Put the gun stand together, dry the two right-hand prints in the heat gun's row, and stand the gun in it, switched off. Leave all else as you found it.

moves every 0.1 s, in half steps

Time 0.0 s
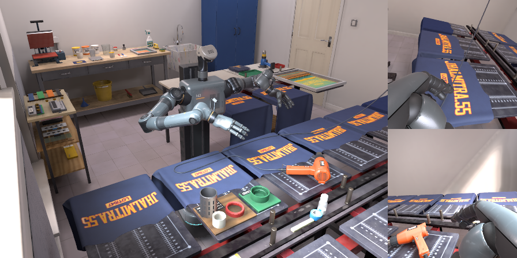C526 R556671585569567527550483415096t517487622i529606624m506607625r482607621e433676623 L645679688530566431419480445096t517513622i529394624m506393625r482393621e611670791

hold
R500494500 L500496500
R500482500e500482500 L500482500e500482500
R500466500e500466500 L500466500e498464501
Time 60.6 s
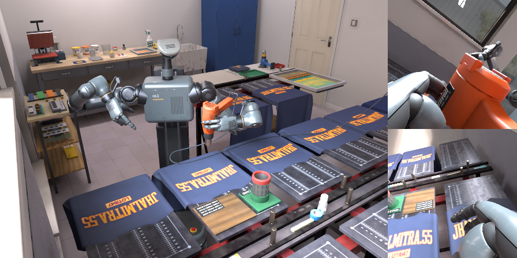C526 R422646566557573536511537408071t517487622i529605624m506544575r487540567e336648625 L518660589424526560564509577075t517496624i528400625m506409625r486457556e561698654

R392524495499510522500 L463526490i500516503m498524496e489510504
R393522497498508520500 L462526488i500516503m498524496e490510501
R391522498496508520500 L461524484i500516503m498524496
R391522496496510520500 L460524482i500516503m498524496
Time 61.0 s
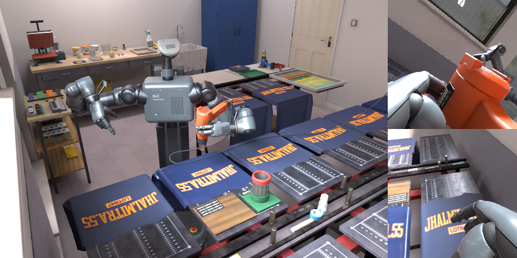C526 R402651565550581532501537407071t517487622i529605624m506544575r487540567e335653635 L511665586424525560564509577075t517496624i528400625m506409625r486457556e558701654

R391524496498510520500 L462522481i500516503m498524496
R392524495498508520500 L464520481i500516503m498524496
R397522496498508520500e497494539 L464518481i500516503m498524496
R403520495498508520500e495484540 L466516482t509451489i500516503m498523496
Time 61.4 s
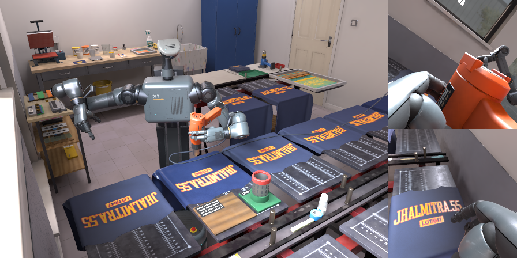C526 R376656564539588527488534407071t517487622i529605624m506544575r487540567e335655643 L502671581424525560564509576075t517496624i528400625m506409625r486457556e556702652

R423516499497508516500 L469512483i500516503m498523496
R449512499498506511500 L471508483i500516503m498523497
R474506498 L469504479i500516503m498523497
L469504473499498498500i500516503m498523497
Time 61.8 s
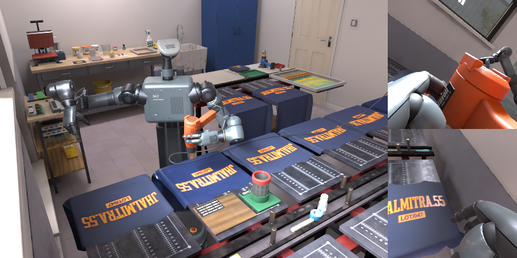C526 R364659563533591524482531407071t517487622i529605624m506544575r487540567e335655647 L495673577424525560564509576075t518496624i528400625m506409625r486457556e554703648

L467502467i500516503m498523496
L464500464i500516503m498523496
L463498460501500497500i500516503m498523497
L463496454499500496500i500516503m498523497
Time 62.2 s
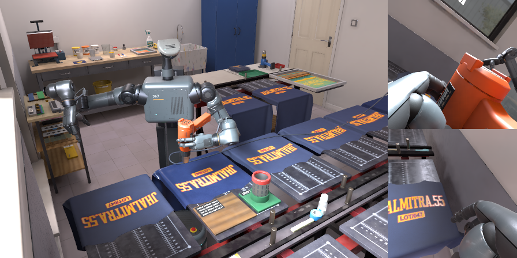C526 R364659563532591524482531407071t517487622i529605624m506544575r487540567e335655647 L487674570424526560564509576075t518496624i528400625m506409625r486457556e553703640

L464496451499498496500i500516503m498523497
L467496452499496496500i500516503m498523497
L472496455499496496500i500516503m498523496
L477496457i500516503m498523496
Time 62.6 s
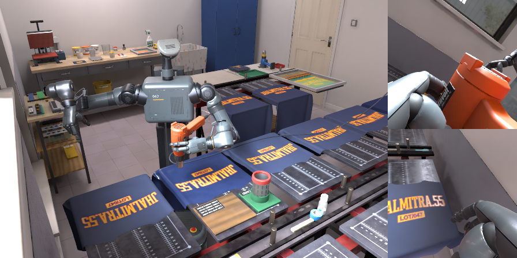C526 R364659563532591524482531407071t517487622i529605624m506544575r487540567e335655647 L481674560424529559563509577075t518496624i528400625m506409625r486457556e551702629

L482496462499498498500i500516503m498523497
L488496466497498499500i500516503m498523497
L498498469i500516503m498523497
L503498473499498498500i500516503m498523496
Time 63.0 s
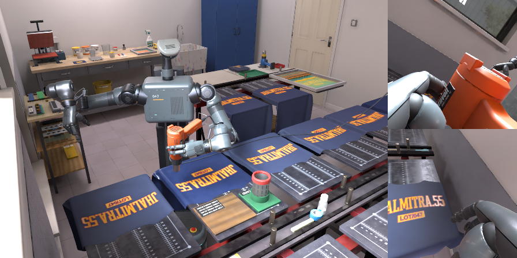C526 R364659563532591524482531407071t517487622i529605624m506544575r487540567e335655647 L477674552424530557563510577075t518496624i528400625m506409625r486457556e549701622

L508496480i500516503m498523496
L513496483t508451489i500516503m498523497
L519496487499498498500i500516503m498523497
L524496490i500516503m498523497
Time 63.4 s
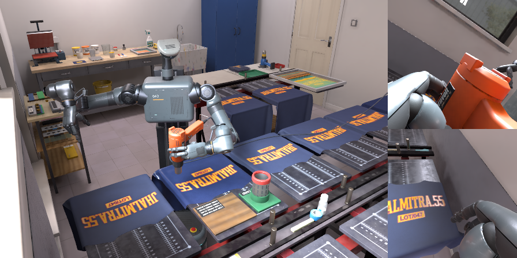C526 R364659563532591524482531407071t517487622i529605624m506544575r487540567e335655647 L480674547424531556562511578075t517496624i528400625m506409625r486457556e549699619

L529498492499500498500i500516503m498523496
L532498495501502497500i500515503m498523496
L536498500i500515503m498523496
L540496505i500515503m498524497
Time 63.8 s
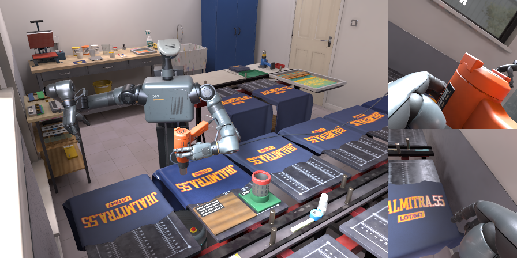C526 R364659563532591524482531407071t517487622i529605624m506544575r487540567e335655647 L486674545424532557562511577074t517496624i528400625m506409625r486457556e551698619

L543498508502502499500i500515503m498524497
L546498510i500515503m498524497
L547498513i500515503m498524496
L548496515501502497500i500515503m498524496
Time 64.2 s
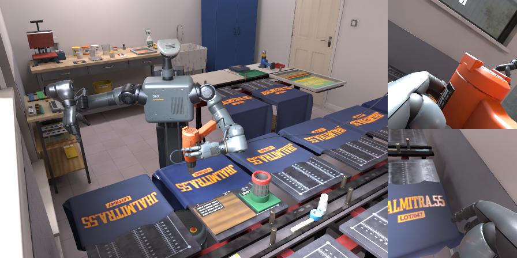C526 R364659563532591524482531407071t517487622i529605624m506544575r487540567e335655647 L496674547425532557563511577074t517495624i528401626m506409625r486457556e555697621

L544494518i500515503m498524496
L543492521i500515503m498524496
L539488522i500515503m498524496
L534484524i500515503m498524496
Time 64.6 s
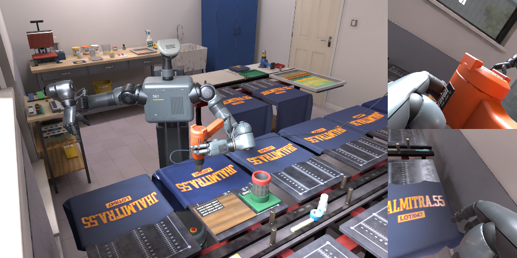C526 R364659563532591524482531407071t517487622i529605624m506544575r487540567e335655647 L506673551425532558563511577074t517495624i528401626m506409625r486457556e558696625

L530482526i500515503m498524496
L531480527503500501500i500514503m498524496
L529482528i500514503m498524496
L527480529i500515503m498524496
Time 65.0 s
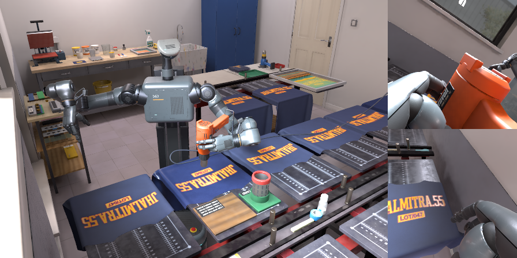C526 R364659563532591524482531407071t517487622i529605624m506544575r487540567e335655647 L512670557425532558563511577074t517495624i528401626m506409625r486457556e561696629

L528480531i500515503m498524496
L529480530504502499500i500514503m498524496
L530480532i500514503m498524496
L530480532i500515503m498524496
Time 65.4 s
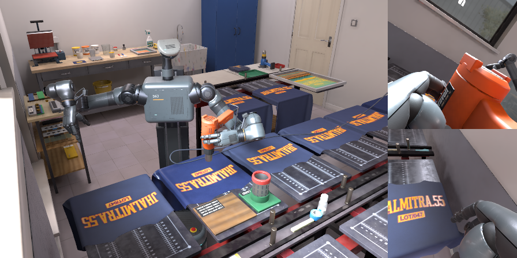C526 R364659563532591524482531407071t517487622i529605624m506544575r487540567e335655647 L518666563425531558564510576074t517495624i528400626m506409625r486457556e563695634

L530482532503500501500i500515503m498524496
L528482533i500514503m498524496
L518486521i500514503m498524496
L507494508i500514503m498524496
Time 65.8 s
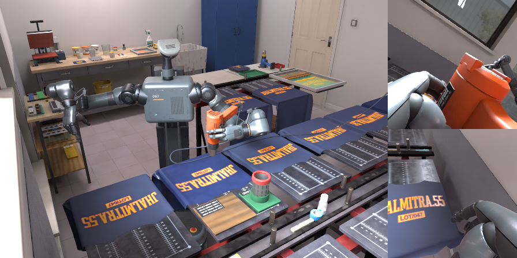C526 R364659563532591524482531407071t517487622i529605624m506544575r487540567e335655647 L524663569424530558563511577074t517495624i528400626m506409625r486457556e565695638

Li500514503m498524496
Li500514503m498524496
Li500514503m498524496
Li501514503m498524496
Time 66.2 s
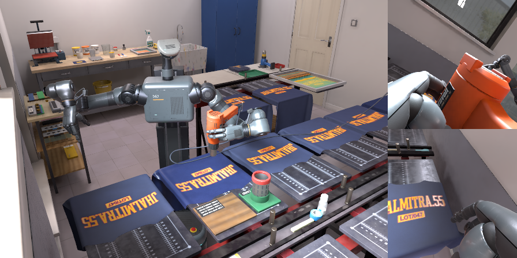C526 R364659563532591524482531407071t517487622i529605624m506544575r487540567e335655647 L524663569425530558563511577074t517495624i528400626m506409625r486457556e565695638

Li501514503m498524496
R501500502 Li501514503m498524496
Li501514503m498524496
Li501514503m498524496
